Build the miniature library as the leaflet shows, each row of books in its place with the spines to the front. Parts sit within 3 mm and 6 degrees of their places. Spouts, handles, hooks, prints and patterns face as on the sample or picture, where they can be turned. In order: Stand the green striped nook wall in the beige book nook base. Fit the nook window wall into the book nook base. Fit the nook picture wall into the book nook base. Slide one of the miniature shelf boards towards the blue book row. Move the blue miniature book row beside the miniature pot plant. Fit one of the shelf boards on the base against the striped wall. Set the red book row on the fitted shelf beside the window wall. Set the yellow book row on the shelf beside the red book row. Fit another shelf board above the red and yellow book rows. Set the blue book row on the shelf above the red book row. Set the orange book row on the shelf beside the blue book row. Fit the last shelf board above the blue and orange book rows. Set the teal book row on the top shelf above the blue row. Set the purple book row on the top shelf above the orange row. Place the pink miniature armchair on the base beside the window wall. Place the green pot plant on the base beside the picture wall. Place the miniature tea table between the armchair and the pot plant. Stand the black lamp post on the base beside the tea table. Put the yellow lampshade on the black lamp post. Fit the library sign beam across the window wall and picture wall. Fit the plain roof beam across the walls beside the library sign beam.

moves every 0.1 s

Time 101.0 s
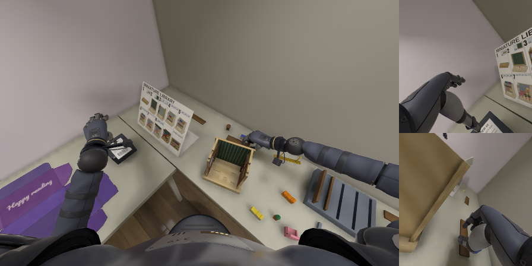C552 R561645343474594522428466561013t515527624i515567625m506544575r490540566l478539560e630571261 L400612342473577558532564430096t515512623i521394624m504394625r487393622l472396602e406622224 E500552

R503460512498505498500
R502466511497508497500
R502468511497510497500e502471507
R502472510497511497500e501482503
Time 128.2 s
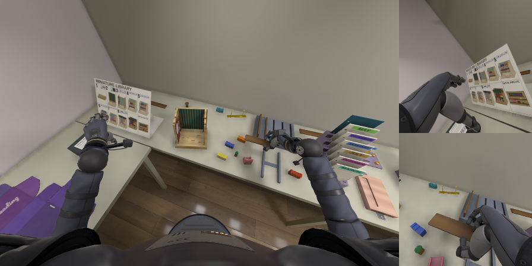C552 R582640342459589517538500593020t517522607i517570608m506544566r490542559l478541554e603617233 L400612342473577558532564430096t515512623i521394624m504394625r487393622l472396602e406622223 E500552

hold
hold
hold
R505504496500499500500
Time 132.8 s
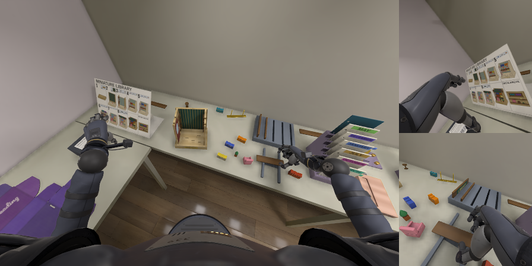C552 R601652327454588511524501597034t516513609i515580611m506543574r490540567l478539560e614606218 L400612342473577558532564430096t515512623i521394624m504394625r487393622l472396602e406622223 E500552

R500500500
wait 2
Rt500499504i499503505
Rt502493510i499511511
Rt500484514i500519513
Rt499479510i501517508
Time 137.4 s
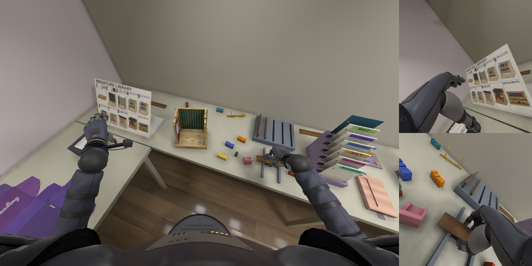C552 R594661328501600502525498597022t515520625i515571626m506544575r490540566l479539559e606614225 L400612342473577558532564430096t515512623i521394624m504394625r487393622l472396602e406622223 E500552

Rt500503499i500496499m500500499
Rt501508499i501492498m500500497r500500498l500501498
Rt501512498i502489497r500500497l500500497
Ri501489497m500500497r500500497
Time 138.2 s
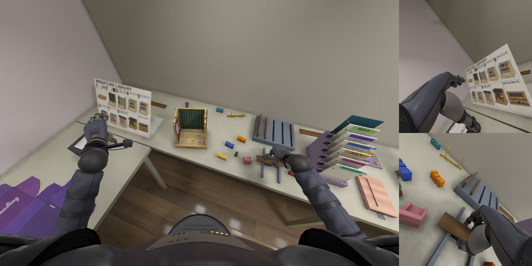C552 R594661328501600502525498597020t515521624i515569625m506544568r490540560l479540555e606614225 L400612342473577558532564430096t515512623i521394624m504394625r487393622l472396602e406622223 E500552

R500493501t500512498m500500497r500500497l500500498
R499483502
R491473506m500500497r500501497l500500498
R479466511500499500500
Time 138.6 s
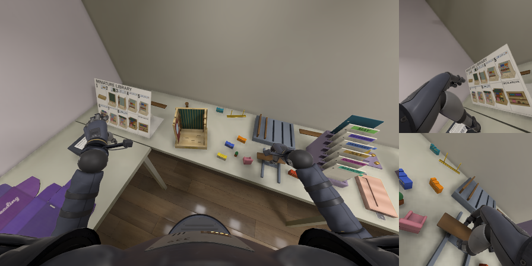C552 R593654329501600502525497597020t515521624i515569625m507544565r490540558l479540553e607613227 L400612342473577558532564430096t515512623i521394624m504394625r487393622l472396602e406622224 E500552

R465466514500498500500t501513498m500501498l500501499
R456472512500497500500
R449481508500497500500m500501498r499501499l500501499
R446488505500497500500
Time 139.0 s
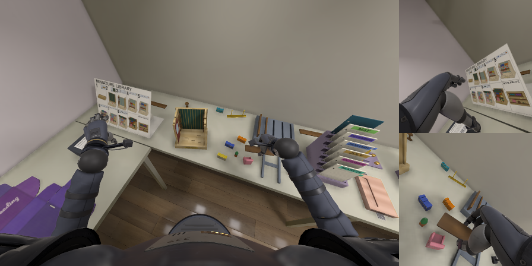C552 R572642334501600503521497598021t515521624i515569625m507545563r490542556l478541551e602617238 L400612342473577558532564430096t515512623i521394624m504394625r487393622l472396602e406622223 E500552

R445495502501498500500
R444500500501497500500
R444503498500497500500
R445506496500497500500
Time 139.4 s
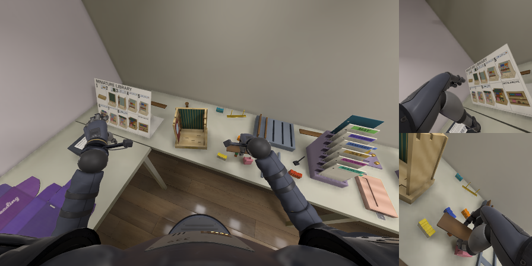C552 R548642334502600503517497598021t515521624i515569625m507545562r490542556l478541551e588624246 L400612342473577558532564430096t515512623i521394624m504394625r487393622l472396602e406622223 E500552

R445509495500497500500
R445510496501497500500
R445510496501498500500e466507509
R445509497500498500500e474502517
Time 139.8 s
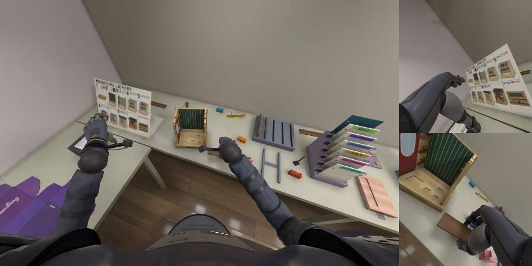C552 R524646333502600504514496599021t515521624i515569625m507545562r490542556l478541551e573628250 L400612342473577558532564430096t515512623i521394624m504394625r487393622l472396602e406622224 E500552

R445508499500497500500e483496528
R445508501500497500500e480495528
R446507505500497500500e468497523
R446504509500497501500e460497519
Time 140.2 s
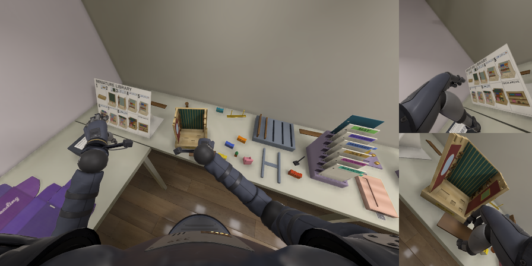C552 R500649334502600504509496599021t515521624i515569625m507545562r490542556l478541551e562627261 L400612342473577558532564430096t515512623i521394624m504394625r487393622l472396602e406622223 E500552

R454500515501497501500e463494519
R466496521e473489523
R480494519500499500500e486488524
R491495513500499500500e496490519
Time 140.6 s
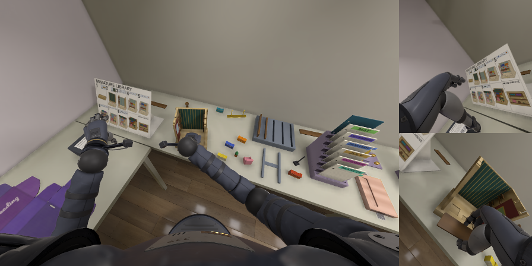C552 R488648342502600505507495600021t515521624i515569625m507545562r490542556l478541551e550623270 L400612342473577558532564430096t515512623i521394624m504394625r487393622l472396602e406622223 E500552

R497498507e501495511
hold
R500499500
hold
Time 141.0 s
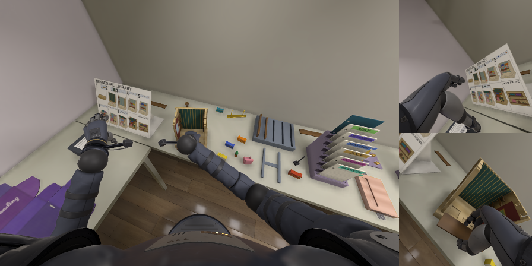C552 R487648343502600505506495600021t515521624i515569625m507545562r490542556l478541551e551621273 L400612342473577558532564430096t515512623i521394624m504394625r487393622l472396602e406622224 E500552

hold
R501500504
R501500509501501501500
R501499517
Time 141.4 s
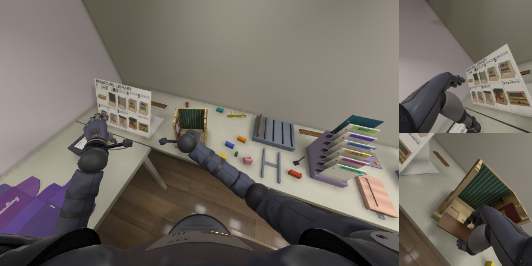C552 R487648346501600506507494600021t515521624i515569625m507545562r490542556l478541551e550621274 L400612342473577558532564430096t515512623i521394624m504394625r487393622l472396602e406622224 E500552

R502500524e499491515
R502500529e503485524
R502499532e501483525
R502499530e500484522
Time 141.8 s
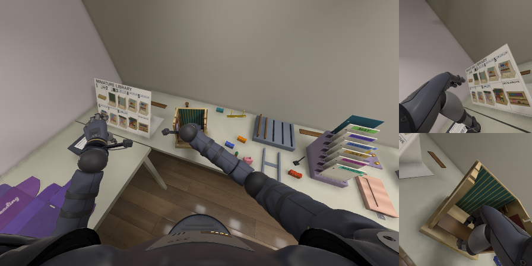C552 R488648358502600506507494600021t515521624i515569625m507545562r490542556l478541551e550616282 L400612342473577558532564430096t515512623i521394624m504394625r487393622l472396602e406622223 E500552

R501499523e501485519
R501500516499500500500e502487515
R501500512498500500500
R501500509498500500500
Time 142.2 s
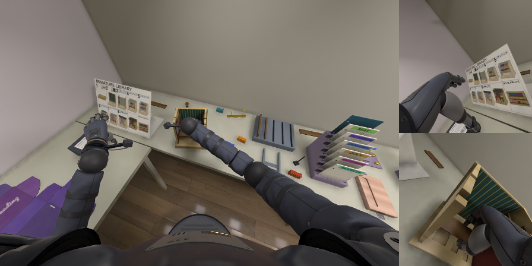C552 R488648365502600503508496600021t515521624i515569625m507545562r490542556l478541551e550610289 L400612342473577558532564430096t515512623i521394624m504394625r487393622l472396602e406622223 E500552

R500500507498500501500e500493508
R500500506498500501500e502492509
R501500507e502492508
R501500507501500500500e501495506
